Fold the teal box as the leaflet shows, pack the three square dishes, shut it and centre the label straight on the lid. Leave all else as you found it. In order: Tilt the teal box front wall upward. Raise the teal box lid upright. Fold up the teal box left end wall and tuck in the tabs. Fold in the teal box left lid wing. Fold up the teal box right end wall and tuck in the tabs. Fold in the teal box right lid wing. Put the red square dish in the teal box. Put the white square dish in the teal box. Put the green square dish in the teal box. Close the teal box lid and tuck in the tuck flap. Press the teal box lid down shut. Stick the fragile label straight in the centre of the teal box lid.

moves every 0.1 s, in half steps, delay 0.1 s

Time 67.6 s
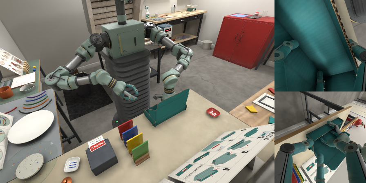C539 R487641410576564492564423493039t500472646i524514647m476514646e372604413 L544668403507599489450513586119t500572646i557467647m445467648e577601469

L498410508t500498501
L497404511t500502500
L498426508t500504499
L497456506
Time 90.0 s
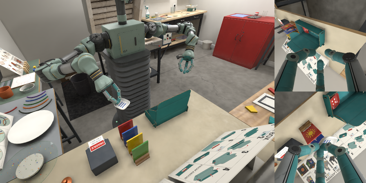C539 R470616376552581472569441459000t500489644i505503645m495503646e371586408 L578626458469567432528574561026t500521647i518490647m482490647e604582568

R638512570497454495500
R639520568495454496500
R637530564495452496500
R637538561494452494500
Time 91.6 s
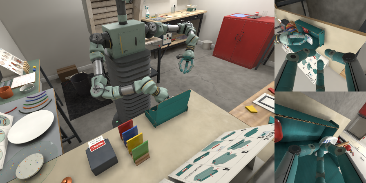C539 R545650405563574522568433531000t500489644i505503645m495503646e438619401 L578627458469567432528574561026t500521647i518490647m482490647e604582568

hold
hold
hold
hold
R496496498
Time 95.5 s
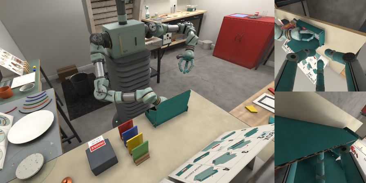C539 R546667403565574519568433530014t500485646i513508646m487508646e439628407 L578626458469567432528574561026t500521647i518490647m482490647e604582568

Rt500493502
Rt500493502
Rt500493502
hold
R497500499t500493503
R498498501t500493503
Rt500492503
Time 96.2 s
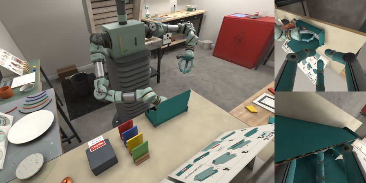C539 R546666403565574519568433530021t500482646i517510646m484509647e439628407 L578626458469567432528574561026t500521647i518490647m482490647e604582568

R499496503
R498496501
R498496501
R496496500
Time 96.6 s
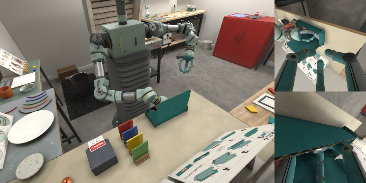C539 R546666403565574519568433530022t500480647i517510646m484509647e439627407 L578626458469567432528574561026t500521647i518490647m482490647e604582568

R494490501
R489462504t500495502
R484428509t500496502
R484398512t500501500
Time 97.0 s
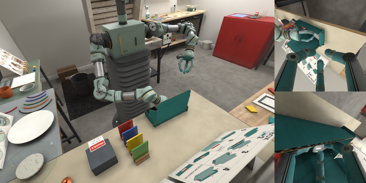C539 R546664404564574519568433530025t500476648i517510646m484509647e439627407 L578626458469567432528574561026t500521647i518490647m482490647e604582568

R483390515t500505498
R486416512t500505498
R492450509
hold
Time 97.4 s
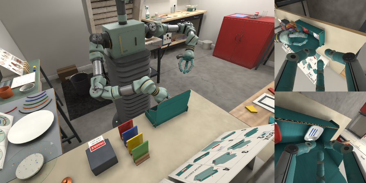C539 R544649405565574519568433530022t500480647i517510646m484509647e437619401 L578626458469567432528574561026t500521647i518490647m482490647e604582568

Rt500501500
hold
hold
R454484492502508499500t500498500i502501500m498501500
R410472488502514496500e411500494
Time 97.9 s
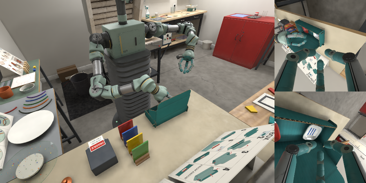C539 R544648406564574519568433530022t500481647i517510646m484509647e437618401 L578626458469567432528574561026t500521647i518490647m482490647e604582568

R371462480504520495500m498501500
R354458480504522495500
R351458478504522495500
R352458480504522495500
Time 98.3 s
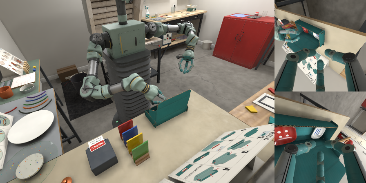C539 R528643403567572515569431523026t500479647i518511646m482510647e420617400 L578626458469567432528574561026t500521647i518490647m482490647e604582568

R353458479504522495500
R354458480504522495500
R353458479504522495500
R353458479504522495500
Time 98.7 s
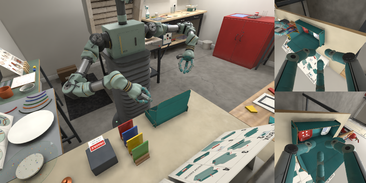C539 R506637399571570507569429513026t500479647i518511646m482511647e396612402 L578626458469567432528574561026t500521647i518490647m482490647e604582568

R353458479504522495500
R354458480504522495500
R354458480504522495500
R362460481504522495500
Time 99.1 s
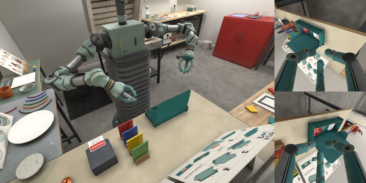C539 R484631395573569500569427503026t500479647i518511646m482511647e373600410 L578626458469567432528574561026t500521647i518490647m482490647e604582568

R397468486502516496500
hold
hold
hold
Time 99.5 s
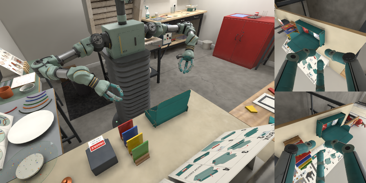C539 R466626393574567494567426495026t500479647i518511646m482511647e357585421 L578626458469567432528574561026t500521647i518490647m482490647e604583568

hold
hold
hold
hold
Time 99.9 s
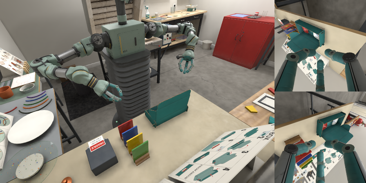C539 R466626392574567494567426495026t500479647i518511646m482511647e356584422 L578626458469567432528574561026t500521647i518490647m482490647e604583568

R498500504
hold
hold
hold
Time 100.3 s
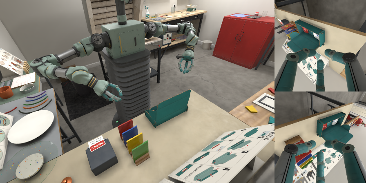C539 R465626393574567494567426495026t500479647i518511646m482511647e356584422 L578626458469567432528574561026t500521647i518490647m482490647e604583568

hold
B500497502
B500490507
B500479514
B501467522
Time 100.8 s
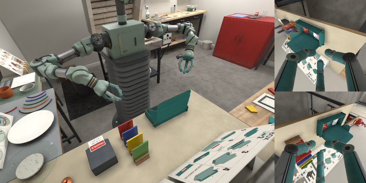C539 R466626392574567494567426496026t500479647i518511646m482511647e355584420 L578627459469567432527575561026t500521647i518490647m482490647e603583568

B501456528
B502448534
B502441539
B503436543
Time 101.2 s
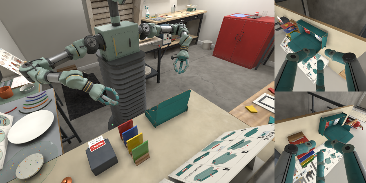C539 R461626383574567500567426500026t500479647i518511646m482511647e349583404 L567626458474567430523574563026t500521647i518490647m482490647e585583569

B503433544
B503433544
B503435543
B502439541
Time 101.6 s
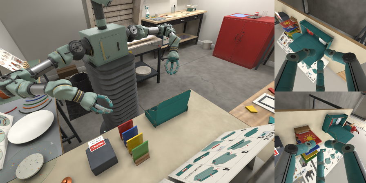C539 R455626369574567509566426508026t500479647i518511646m482511647e342584375 L552626455483567427515574565026t500521647i518490647m482490647e556583568

B502445537
B501453531
B501463524
B501474517
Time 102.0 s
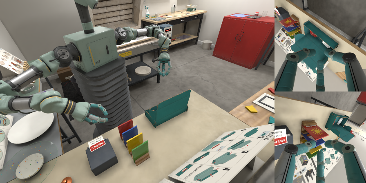C539 R451626355573567517565426515026t500479647i518511646m482511647e339584350 L538626451491567426508574566026t500521647i518490647m482490647e531583565

B501485510
hold
hold
hold
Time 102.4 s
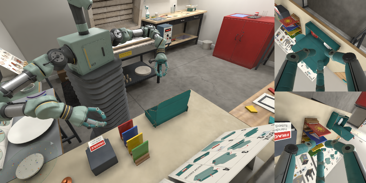C539 R451626350572567519564426517026t500479647i518511646m482511647e338584342 L535626450493567426506574567026t500521647i518490647m482490647e523582563

hold
hold
hold
hold
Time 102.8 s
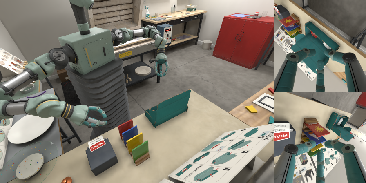C539 R451626351572567519565426518026t500479647i518511646m482511647e338584342 L535626451493567426506574566026t500521647i518490647m482490647e523583563

hold
hold
R488506475501514502500
R478514446503530505500
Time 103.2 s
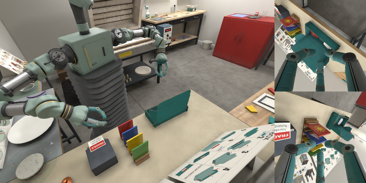C539 R451626351572567519565426518026t500479647i518511646m482511647e338584342 L535626450493567426506574567026t500521647i518490647m482490647e523583563

R467522420506544506500
R463524413507548508500
R463524408507550508500
R463524408507550508500
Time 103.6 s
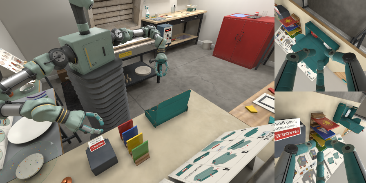C539 R447629341572569508569427504026t500479647i518511646m482511647e335580344 L535626451493567426506574567026t500521647i518490647m482490647e523583563

R465526407507552508500
R464526410505552509500
R464526410505552509500
R464524410505550509500
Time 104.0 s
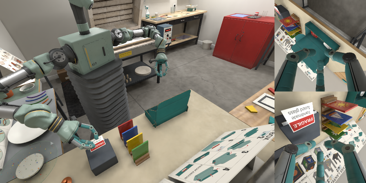C539 R442633326569572491570431482026t500479647i518511646m482511647e333578345 L535626451493567426506574567026t500521647i518490647m482490647e523583563

R465524407507550508500
R465524407507550508500
R465524407507552508500
R467524408505552509500
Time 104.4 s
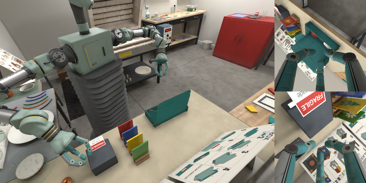C539 R437638312562575477565435462026t500479647i518511646m482511647e334579344 L535626451493567426506574567026t500521647i518490647m482490647e523583563

R467524408505552509500
R467524408505552509500
R467524408505550509500
R467524408507550508500
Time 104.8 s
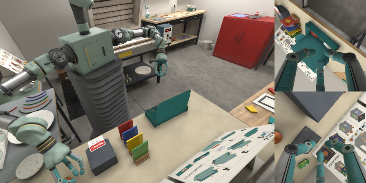C539 R432641298552578465557438445026t500479647i519511646m482511647e337584343 L535626450493567426506574567026t500521647i518490647m482490647e523583563

R466526409507550508500
R467524408506552506500
R467524408505552509500
R467524408505552509500
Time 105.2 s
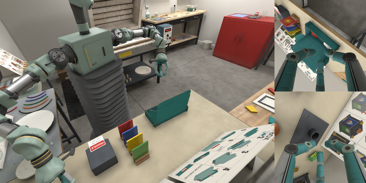C539 R426646282536582456540444428026t500479647i519511646m482511647e343590341 L535626450493567426506574567026t500521647i518490647m482490647e523583563

R467524408505550509500
R466524406505550509500
R466524406505550509500
R468524405505550509500
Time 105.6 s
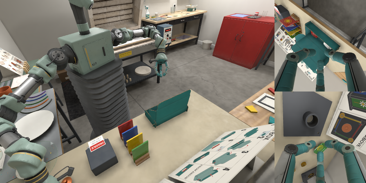C539 R421650267519585451521447418026t500479647i519511646m482511647e352597338 L535626450493567426506574567026t500521647i518490647m482490647e523583563

R469524407505552509500
R470522413505548509500
R477516437504536507500
hold
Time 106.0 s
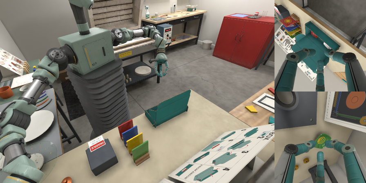C539 R415655252502587451500451413026t500479647i519511646m482511647e368601335 L535626450493567426506574567026t500521647i518490647m482490647e523582563

hold
hold
hold
hold
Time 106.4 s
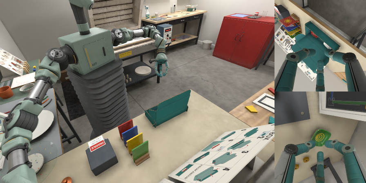C539 R414656247496588452494452413026t500479647i519511646m482511647e375602334 L535626450493567426506574567026t500521647i518490647m482490647e523582563

hold
hold
R501496502
R501496502
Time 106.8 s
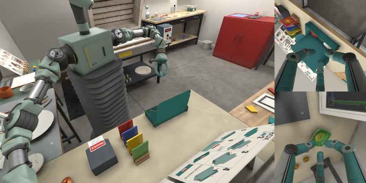C539 R414656247496588452494452413026t500479647i519511646m482511647e375602334 L535626450493567426506574567026t500521647i518490647m482490647e523582563

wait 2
R499514505
R495532507499502498500
R494544506
R496546500
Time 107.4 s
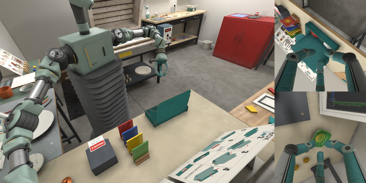C539 R414658248496588452494452413026t500479647i519511646m482511647e376602334 L535626450493567426506574567026t500521647i518490647m482490647e523582563

R497542495
R498540492t500505500i497498500m504497500
R499528494t500506500i496498500m505497500
R498516497t500506500i496498500m505497500
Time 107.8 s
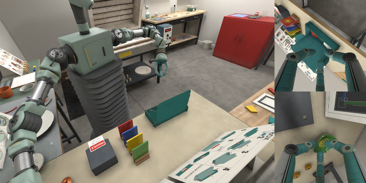C539 R413664247496588452492452413026t500479647i518511646m482511647e378605335 L535626450493567426506574567026t500521647i518490647m482490647e523582563

R498508501t500506499i496498500m505497499
R499504505t500506499i496498500m505497499
R498502508t500505500i496498500m505497500
R499500510t500499500i496497500
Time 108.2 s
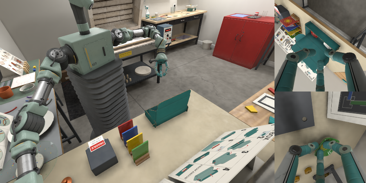C539 R413668246496587452493451413011t500488646i513508647m489507646e379606335 L535626450493567426506574567026t500521647i518490647m482490647e523582563

R499500510i495497500m505497500
R501502509i495497500m506496499
Ri495496499m506496499
R499500505i494496499
